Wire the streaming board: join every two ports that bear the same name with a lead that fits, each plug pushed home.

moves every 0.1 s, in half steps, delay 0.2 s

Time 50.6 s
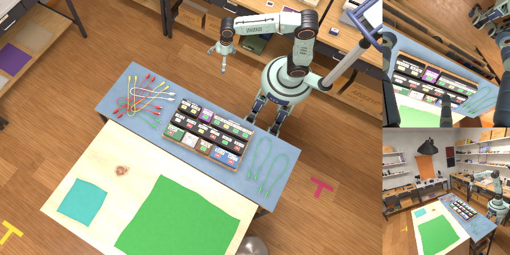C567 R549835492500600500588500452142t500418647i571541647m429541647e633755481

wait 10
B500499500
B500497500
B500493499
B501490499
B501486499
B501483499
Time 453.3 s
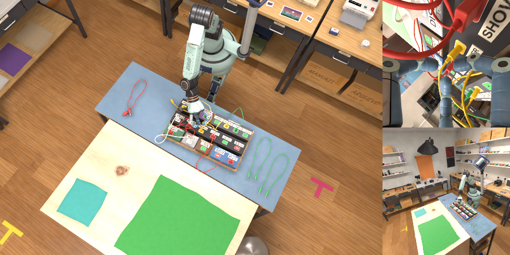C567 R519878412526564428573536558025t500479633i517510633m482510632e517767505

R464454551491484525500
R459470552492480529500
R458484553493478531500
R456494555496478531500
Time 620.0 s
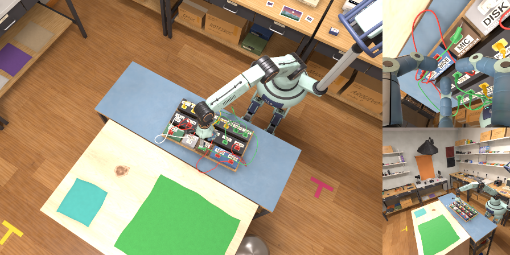C567 R524860382505598481532516593027t500478633i518512632m481510633e591787442

R508492494521484530500i499499500
R508496494521482530500t500501500
R509500495519482528500m501500500
R509502495521480527500
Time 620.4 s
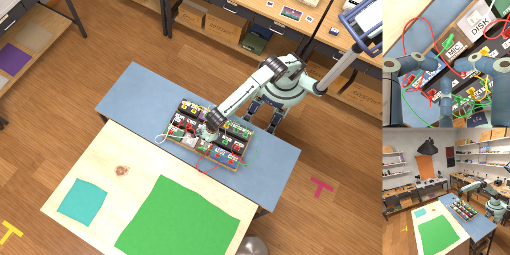C567 R525858381487599494520509598026t500479633i518511632m482510633e598782440

R509508495521478527500
R509510495520478525500
R509514495518476524500
R509522495520476522500
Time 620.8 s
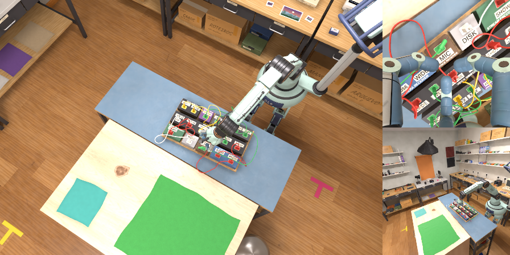C567 R526859381465594506503495600024t500480633i517510632m483510633e605779437

R508532497519474521500
R508540497519472518500
R508546497518478514500
R504550499515486506500
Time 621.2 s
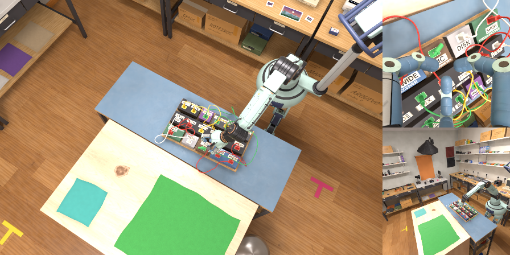C567 R527864380449585510486480597024t500480633i517510632m483510633e609778435

R503540500508492501500
hold
hold
R500500500
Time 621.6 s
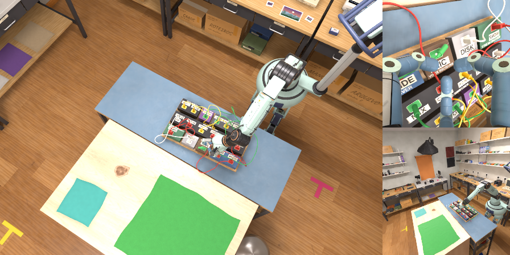C567 R528873380444582513478471593024t500480633i517510632m483510633e609780432

hold
hold
hold
R499500498
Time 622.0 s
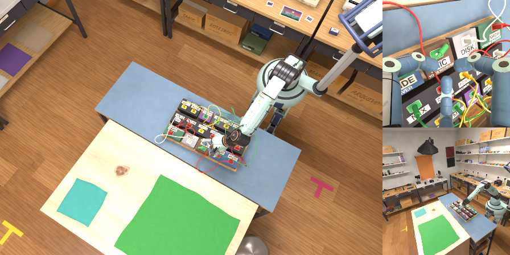C567 R528873380444582513478471593024t500480633i517510632m483510633e609781432

hold
hold
R498502501
R485512507500498500500
R473524511498496501500
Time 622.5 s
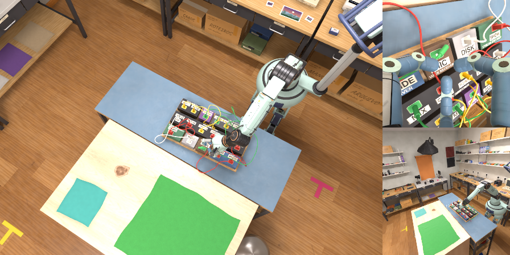C567 R528873379444582513478471593024t500480633i517510632m483510633e609781432

R472536509498496501500
R482546506
R491550502
R497550500
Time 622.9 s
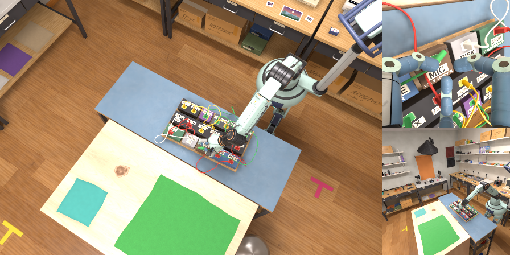C567 R523879381444582511476471593024t500480633i517510632m483510633e606783431

R500540500
R501530502
R501524502
R500518500m499499500
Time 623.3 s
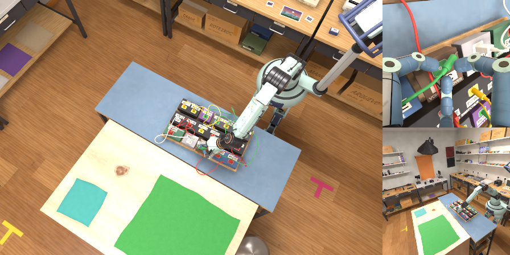C567 R522888381444582511476471593024t500480633i517510632m483510633e603788428

R498516501
Rt500503501i496497500m503496500
R500514503
Rt500503501i501500500
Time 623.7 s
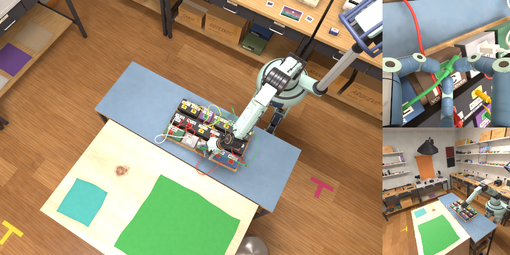C567 R523890381444582511476472593023t500482631i517510632m484512632e603789428

Rt500503501m503495500
hold
Rt500503501m502496500
Rm502496500
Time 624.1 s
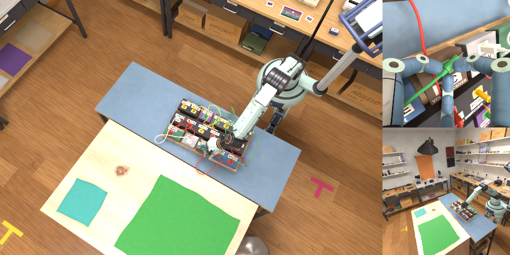C567 R523890381444582511476472593016t500486631i517510632m489509632e603789428

Rt500503501m502496500
Rm502496500
Rt500502499i495497497m503495497
R495504504t500502499i493496497m504495497
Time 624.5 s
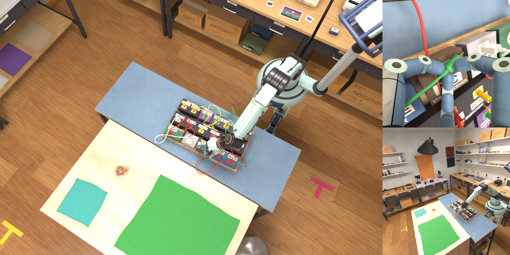C567 R523890381444582510476472593012t500489631i518510632m492508632e603789428

R495496504t500503498i493496496m504495496
R497486502t500502499i496498498m503497497
R498476501
R499466498t500503499i497499499m504496497
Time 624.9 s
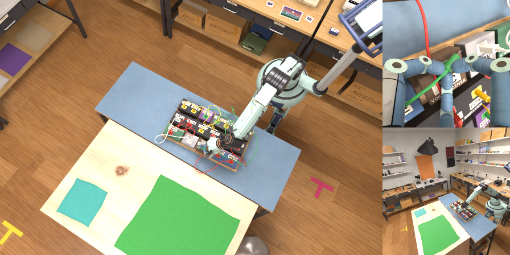C567 R523890381444582511476471593009t500489631i514508630m493506632e603788428

R500458500t500504498i497498499m505496496
R500452500i496498499m506495496
R500446500t500505497i495497498m507495495
R500456500t500506497m507494494
